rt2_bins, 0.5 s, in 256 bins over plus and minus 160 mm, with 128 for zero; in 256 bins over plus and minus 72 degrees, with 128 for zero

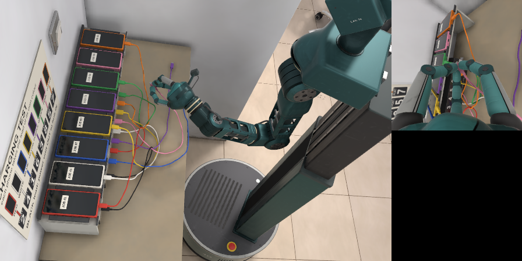R 482 40 162, 89 -23 -41, -39 12 -91, 6, tips 0 -6 149, 11 7 152, -12 7 151. Base. Camera 205 733 1228, 7 -49 -87, -89 -41 17

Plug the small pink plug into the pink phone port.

0 150 168 124 122 123 169 255 128 128 128 128 128 128 128 128 128 128 128 128
